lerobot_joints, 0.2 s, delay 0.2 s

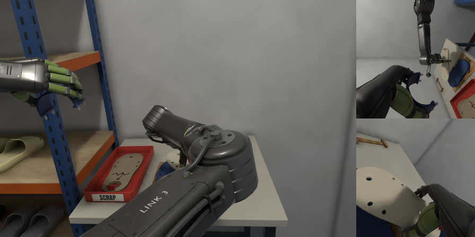R joints 99 29 -101 77 -120 87 -86, 633 -220 888, 3 -3 -100, 72 -69 4, 88, tips 15 -4 124, 24 101 125, 6 99 125, -10 42 56, -22 42 51. L joints 101 34 -52 124 66 -83 1, 433 39 1161, 78 5 -62, -23 95 -20, 84, tips 15 4 124, 20 -97 126, 3 -95 125, -12 -92 122, -28 -93 108. Torso joints 299. Base. Camera -15 -421 1299, 88 34 -33, 33 -94 -8
{"right_j1.pos": 99.1, "right_j2.pos": 28.5, "right_j3.pos": -100.8, "right_j4.pos": 76.7, "right_j5.pos": -120.3, "right_j6.pos": 87.0, "right_j7.pos": -86.3, "right_grip.pos": 92, "right_thumb_x.pos": 14.8, "right_thumb_y.pos": -3.6, "right_thumb_z.pos": 124.4, "right_index_x.pos": 23.6, "right_index_y.pos": 100.7, "right_index_z.pos": 124.9, "right_middle_x.pos": 6.0, "right_middle_y.pos": 98.6, "right_middle_z.pos": 125.2, "right_ring_x.pos": -10.0, "right_ring_y.pos": 42.2, "right_ring_z.pos": 56.4, "right_little_x.pos": -21.7, "right_little_y.pos": 41.5, "right_little_z.pos": 51.1, "left_j1.pos": 101.5, "left_j2.pos": 33.7, "left_j3.pos": -52.2, "left_j4.pos": 123.8, "left_j5.pos": 66.3, "left_j6.pos": -82.8, "left_j7.pos": 0.6, "left_grip.pos": 88, "left_thumb_x.pos": 14.9, "left_thumb_y.pos": 3.6, "left_thumb_z.pos": 124.1, "left_index_x.pos": 20.5, "left_index_y.pos": -96.8, "left_index_z.pos": 125.6, "left_middle_x.pos": 3.5, "left_middle_y.pos": -95.0, "left_middle_z.pos": 125.5, "left_ring_x.pos": -12.4, "left_ring_y.pos": -92.3, "left_ring_z.pos": 121.5, "left_little_x.pos": -28.1, "left_little_y.pos": -93.3, "left_little_z.pos": 107.8, "t1.pos": 298.7, "forward.pos": 0.0, "left.pos": 0.0, "turn_left.pos": 0.0}

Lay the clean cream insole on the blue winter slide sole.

{"right_j1.pos": 97.8, "right_j2.pos": 15.2, "right_j3.pos": -100.3, "right_j4.pos": 64.3, "right_j5.pos": -118.0, "right_j6.pos": 98.1, "right_j7.pos": -72.7, "right_grip.pos": 77, "right_thumb_x.pos": 15.8, "right_thumb_y.pos": 18.4, "right_thumb_z.pos": 125.4, "right_index_x.pos": 23.1, "right_index_y.pos": 87.2, "right_index_z.pos": 127.2, "right_middle_x.pos": 5.9, "right_middle_y.pos": 87.8, "right_middle_z.pos": 125.3, "right_ring_x.pos": -10.1, "right_ring_y.pos": 42.8, "right_ring_z.pos": 55.7, "right_little_x.pos": -21.1, "right_little_y.pos": 40.7, "right_little_z.pos": 51.7, "left_j1.pos": 101.5, "left_j2.pos": 33.7, "left_j3.pos": -52.1, "left_j4.pos": 123.9, "left_j5.pos": 66.3, "left_j6.pos": -82.8, "left_j7.pos": 0.6, "left_grip.pos": 72, "left_thumb_x.pos": 16.3, "left_thumb_y.pos": -24.8, "left_thumb_z.pos": 124.3, "left_index_x.pos": 20.5, "left_index_y.pos": -76.7, "left_index_z.pos": 127.5, "left_middle_x.pos": 3.7, "left_middle_y.pos": -87.0, "left_middle_z.pos": 125.7, "left_ring_x.pos": -12.4, "left_ring_y.pos": -92.1, "left_ring_z.pos": 121.6, "left_little_x.pos": -28.1, "left_little_y.pos": -93.3, "left_little_z.pos": 108.0, "t1.pos": 298.7, "forward.pos": 0.0, "left.pos": -0.1, "turn_left.pos": 0.0}
